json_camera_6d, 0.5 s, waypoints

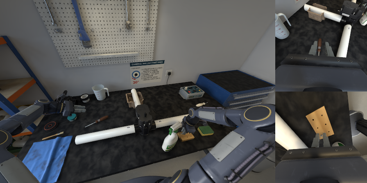R 351 309 732, -7 79 61, -13 60 -79, 12. L -403 131 713, 69 19 70, 54 51 -67, 26. Base. Camera 743, 0 -80 -61
{"right": {"position": [0.351, 0.309, 0.732], "rotation": [0.989, 0.132, -0.061, -0.129, 0.600, -0.789], "gripper": 0.012}, "left": {"position": [-0.403, 0.131, 0.713], "rotation": [0.485, -0.838, -0.250, 0.536, 0.510, -0.672], "gripper": 0.026}, "base": [0.000, 0.000, 0.000]}

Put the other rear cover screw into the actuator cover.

{"right": {"position": [0.351, 0.323, 0.742], "rotation": [0.989, 0.132, -0.062, -0.129, 0.601, -0.789], "gripper": 0.017}, "left": {"position": [-0.403, 0.131, 0.713], "rotation": [0.485, -0.838, -0.250, 0.536, 0.510, -0.673], "gripper": 0.026}, "base": [0.000, 0.000, 0.000]}
